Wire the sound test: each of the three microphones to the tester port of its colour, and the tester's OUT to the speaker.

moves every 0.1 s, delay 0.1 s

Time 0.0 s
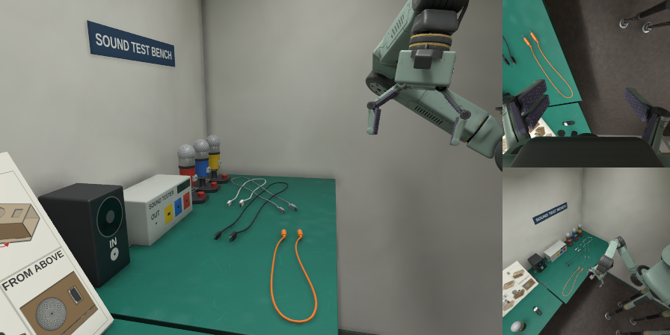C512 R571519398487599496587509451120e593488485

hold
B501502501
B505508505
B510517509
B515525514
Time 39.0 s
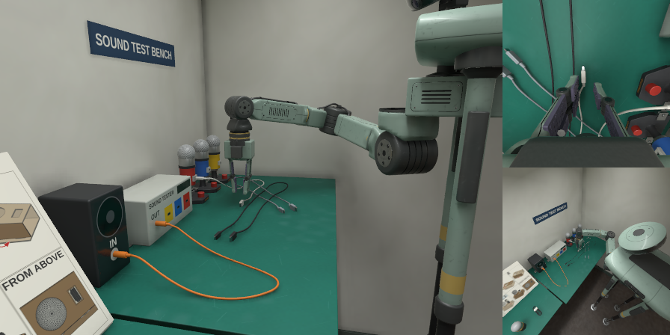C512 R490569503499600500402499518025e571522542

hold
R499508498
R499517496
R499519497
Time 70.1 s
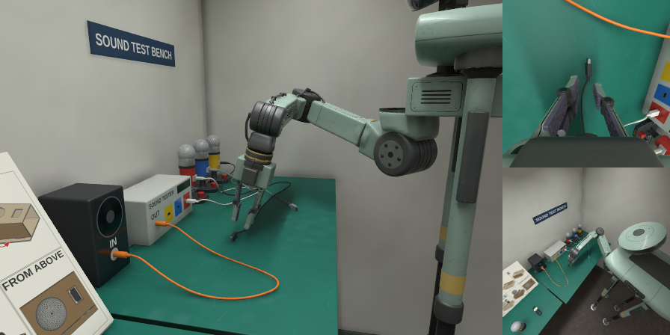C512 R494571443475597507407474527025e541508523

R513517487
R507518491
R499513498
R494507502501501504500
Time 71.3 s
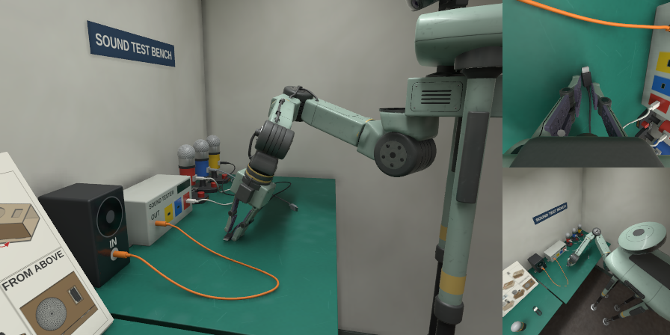C512 R488578442463591519419458542017e533506516

R495502503492501487500
R496502503491500484500
R496503503491500483500
R497503502491500484500
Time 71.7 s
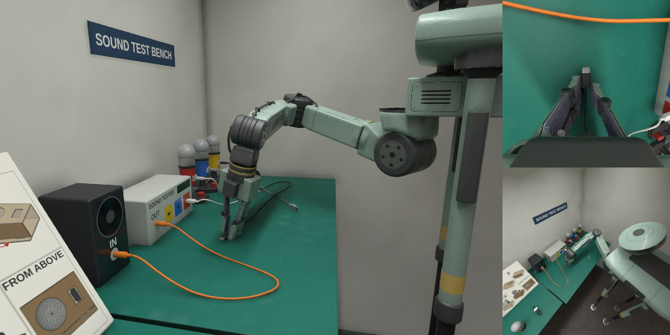C512 R486579443485599508413483547017e534514519

R497502502492499486500e499513503
R498502502495499492500
hold
hold
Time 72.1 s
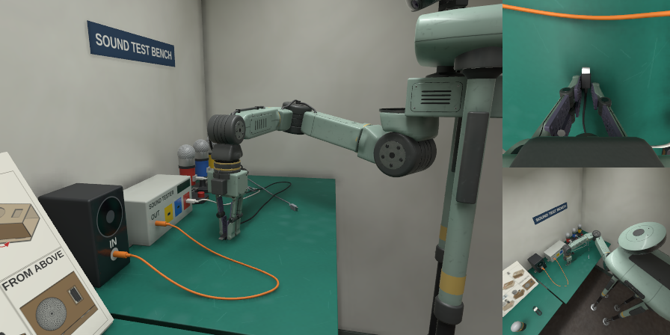C512 R485579444499600500412499547017e534517520

hold
hold
R500500500500500500483
R499501500
hold
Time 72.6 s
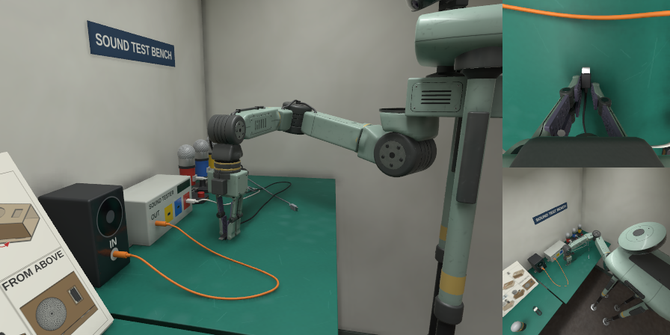C512 R485579444499600500412499547016e534517520

R498499501
R498491501
R498483500501502500500
R495482501501512500500
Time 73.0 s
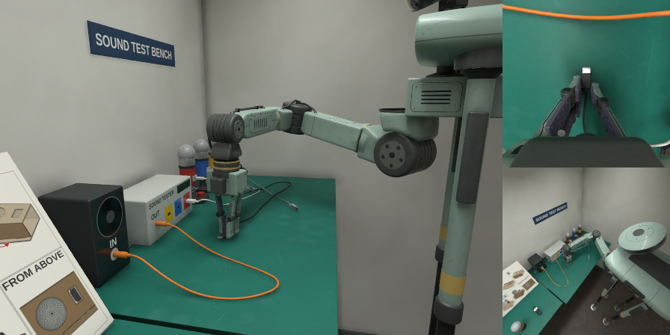C512 R484578444499600500412499547015e534517520

R491486502500523500500e499487495
R488490503499528500500e499488495
R486492504500531500500e498489494
R486493504500531500500e498491494
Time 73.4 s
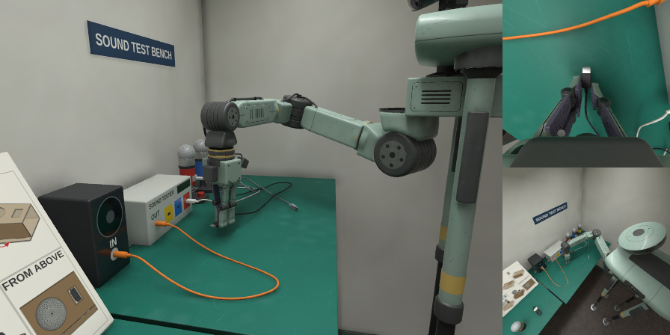C512 R480571445499600501433499574015e533511518

R485494504500531500500e498491494
R485494504500531500500e497492494
R485494504500531500500e497492494
R484495504500531500500e497492493
